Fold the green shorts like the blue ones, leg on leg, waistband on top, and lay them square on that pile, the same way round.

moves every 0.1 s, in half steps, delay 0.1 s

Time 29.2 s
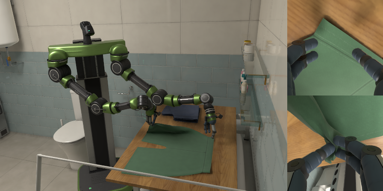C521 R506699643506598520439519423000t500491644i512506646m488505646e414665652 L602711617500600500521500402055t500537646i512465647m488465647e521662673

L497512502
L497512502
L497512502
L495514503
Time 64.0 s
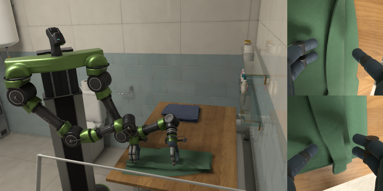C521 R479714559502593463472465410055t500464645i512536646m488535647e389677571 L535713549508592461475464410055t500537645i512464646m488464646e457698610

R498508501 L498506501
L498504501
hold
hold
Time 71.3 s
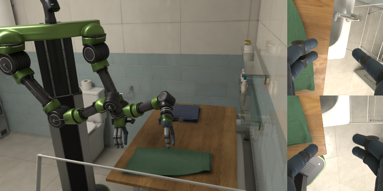C521 R466667528506594465471468410055t500463645i512536646m488535647e380638558 L526666521508592461475464410055t500537645i512464646m488464646e456651601

B501496512
B502493521
B503491528
L496496500 B504488536
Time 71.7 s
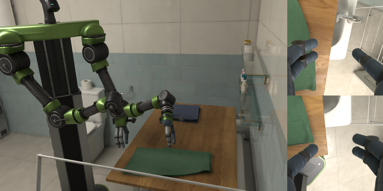C521 R468667532508594466476468408055t500463645i512536646m488535647e381638557 L529666528510592462480464409055t500537645i512464646m488464646e455651604

B505486543
B506484551
B507482557
B507480562
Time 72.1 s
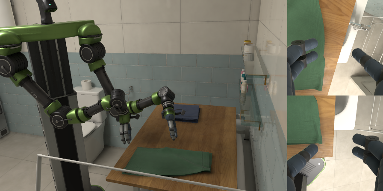C521 R475667542513594467490468406055t500463645i512536646m488535647e384638554 L535666548516592464494464407055t500537645i512464646m488464646e451651612

B508479567
B509478572
B509476576
B509475579
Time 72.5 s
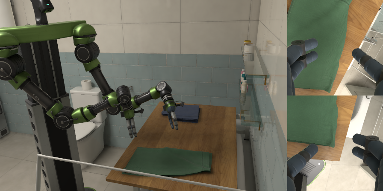C521 R480667557519594470508468405055t500463645i512536646m488535647e390638552 L538666574523592467511464407055t500537645i512464646m488464646e442651623

B510475581
B510475582
B510474582
B510474582
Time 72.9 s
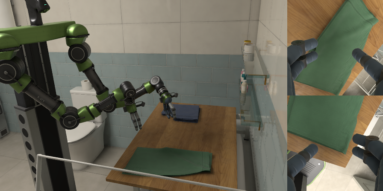C521 R483667581526594476533468411055t500463645i512536646m488535647e397638551 L535666613531592475536464414055t500537645i512464646m488464646e430651632

B510474581
B510475579
B510476576
R497498499 B509477573
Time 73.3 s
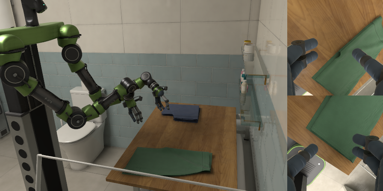C521 R480667601531594483554468422055t500463645i512536646m488535647e404638551 L523666644536592483556464425055t500537645i512464646m488464646e417651638

B508479569
B507480564
B507482558
B506484551
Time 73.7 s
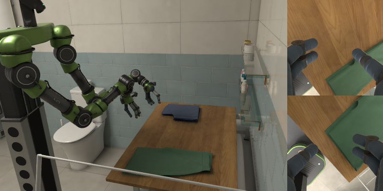C521 R475667615534594489567468432055t500463645i512536646m488535647e410638553 L509666665538592489568464436055t500537645i512464646m488464646e405651641

B505486545
B504488538
B503490530
B502493522
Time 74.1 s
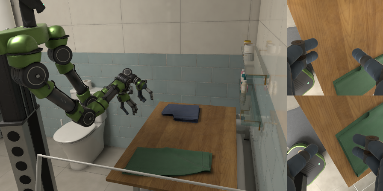C521 R470667625535594494575468442055t500463645i512536646m488535647e413638554 L497666679539592494576464446055t500537645i512464646m488464646e398651641

B501495514
hold
hold
hold
